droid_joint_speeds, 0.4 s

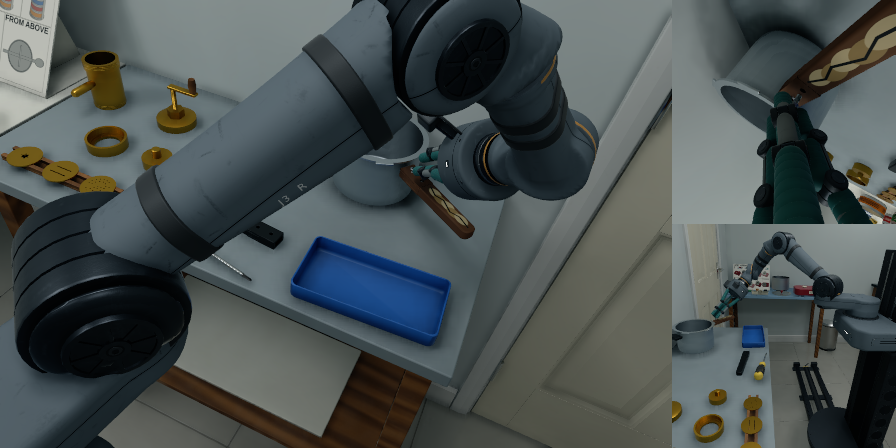R joints 9 31 49 87 48 65 -52, 718 -159 126, 60 47 -64, -50 -41 -77, 11. Torso joints 719. Base. Camera 66 -243 592, 68 23 -69, 41 -91 10

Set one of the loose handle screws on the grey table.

[0.01, 0.01, -0.05, 0.03, -0.03, 0.03, 0.00, 0.93, 0.000, 0.000, 0.000, 0.000]
